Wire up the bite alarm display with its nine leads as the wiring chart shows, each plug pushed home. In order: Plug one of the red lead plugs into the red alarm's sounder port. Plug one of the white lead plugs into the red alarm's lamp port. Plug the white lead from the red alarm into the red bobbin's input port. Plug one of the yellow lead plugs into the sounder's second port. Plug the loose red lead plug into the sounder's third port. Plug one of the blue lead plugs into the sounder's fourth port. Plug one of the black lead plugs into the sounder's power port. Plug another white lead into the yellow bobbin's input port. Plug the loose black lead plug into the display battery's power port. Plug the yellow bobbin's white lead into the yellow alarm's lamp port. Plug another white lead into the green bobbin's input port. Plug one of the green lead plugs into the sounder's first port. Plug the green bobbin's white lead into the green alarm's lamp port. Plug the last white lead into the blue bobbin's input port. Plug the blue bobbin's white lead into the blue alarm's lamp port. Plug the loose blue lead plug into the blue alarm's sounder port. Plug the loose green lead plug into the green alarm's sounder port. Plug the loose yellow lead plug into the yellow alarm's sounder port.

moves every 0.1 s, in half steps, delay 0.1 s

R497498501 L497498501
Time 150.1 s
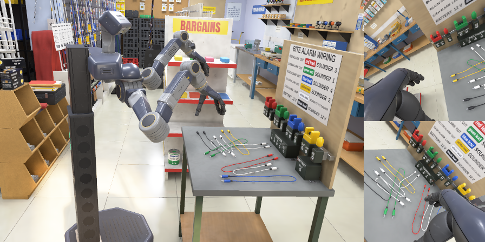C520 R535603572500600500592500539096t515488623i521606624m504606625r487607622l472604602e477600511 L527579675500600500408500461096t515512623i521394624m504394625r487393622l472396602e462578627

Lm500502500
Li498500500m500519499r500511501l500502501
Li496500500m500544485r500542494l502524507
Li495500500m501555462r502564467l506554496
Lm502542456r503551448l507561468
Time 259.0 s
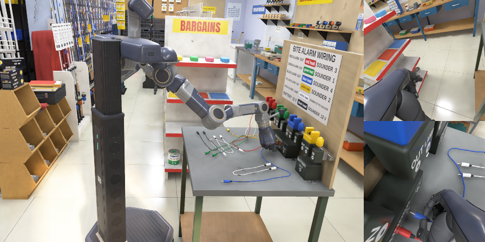C520 R627661612534582545507546411000t518536606i519556609m507546562r490544556l478542550e541609573 L472621733518597481429500430072t515512623i515394624m506456574r490460566l479461559e382617709

R507498499
R507498499t501510495i501490494m500500501
Rt501509495
R502498501t502511494i502489493
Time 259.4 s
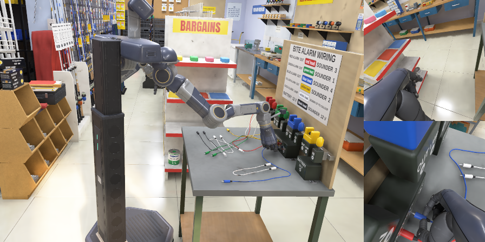C520 R629661612534583545507545411000t518536606i519556609m507546562r490544556l478542550e542608575 L472621733518597481429500430072t515512623i515394624m506456574r490460566l479461559e382617709

Rt502513493i503487492
Rt502515491i503485490
Rt502517490i503484489
Rt503520488i504481487
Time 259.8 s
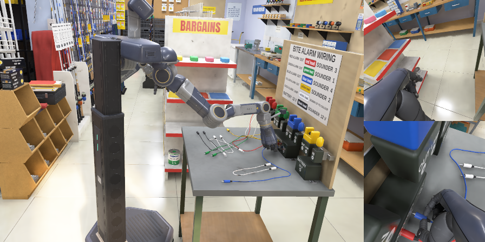C520 R630661612534582545507545411000t518536606i518556608m507546563r490544556l478542550e542608575 L472621733518597481429500430072t515512623i515394624m506456574r490460566l479461559e382617709

R504496500500502500500i504481486
R511496501499504502500
R515496500501506503500
R515498500500506504500
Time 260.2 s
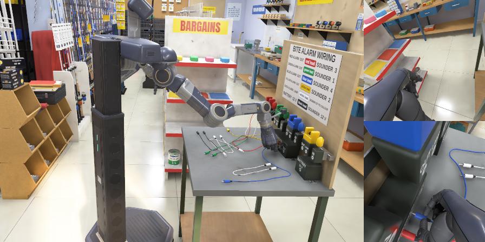C520 R630661612534583544506545411000t518536606i518557609m507546563r490544556l478542550e543607576 L472621733518597481429500430072t515512623i515394624m506456574r490460566l479461559e382617709

R515496500499504502500
R516496499
hold
R513496500
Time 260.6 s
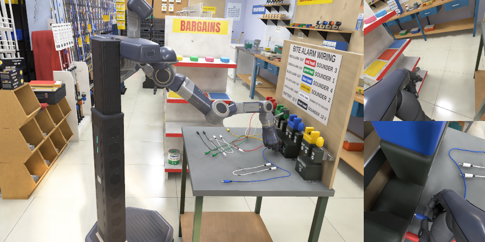C520 R632661612533584543501545411000t516537606i518557609m507546563r490544556l478542550e545605579 L472621733518597481429500430072t515512623i515394624m506456574r490460566l479461559e382617709

R512496499
R512496499
hold
R514496498
